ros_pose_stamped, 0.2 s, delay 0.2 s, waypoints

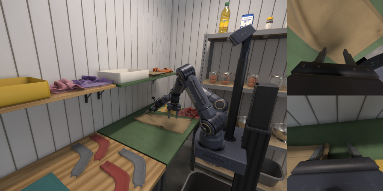R 727 -123 27, 77 0 -64, 0 -100 0, 80. L 394 -3 91, 6 -1 -100, -76 -65 -4, 56. Base. Camera -29 1035 585, 56 -79 -27, -82 -58 1
right_pose: {position: {x: 0.7275, y: -0.1232, z: 0.0272}, orientation: {x: 0.906, y: 0.000, z: 0.423, w: 0.000}}
right_gripper: {position: 0.0801}
left_pose: {position: {x: 0.3942, y: -0.0027, z: 0.0914}, orientation: {x: -0.909, y: 0.416, z: -0.028, w: 0.007}}
left_gripper: {position: 0.0556}
base: {forward: 0.0000, left: 0.0000, turn_left: 0.000}

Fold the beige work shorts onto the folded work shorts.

right_pose: {position: {x: 0.7273, y: -0.1361, z: 0.0254}, orientation: {x: 0.907, y: 0.000, z: 0.421, w: 0.002}}
left_pose: {position: {x: 0.4189, y: 0.0382, z: 0.0887}, orientation: {x: -0.845, y: 0.535, z: -0.007, w: 0.001}}
base: {forward: 0.0003, left: 0.0000, turn_left: 0.000}
